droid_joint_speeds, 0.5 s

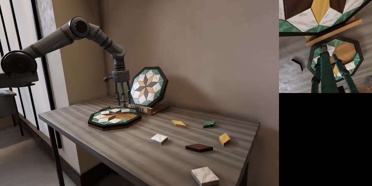R joints 28 -22 52 76 -16 59 -43, 659 -131 67, 4 -1 -100, 35 -94 2, 57. Torso joints 768. Base. Camera 76 -834 317, 70 68 -21, 69 -72 -6

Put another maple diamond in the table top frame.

[-0.32, -0.05, -0.07, -0.09, -0.17, -0.06, 0.69, 0.56, 0.000, 0.000, 0.000, 0.000]
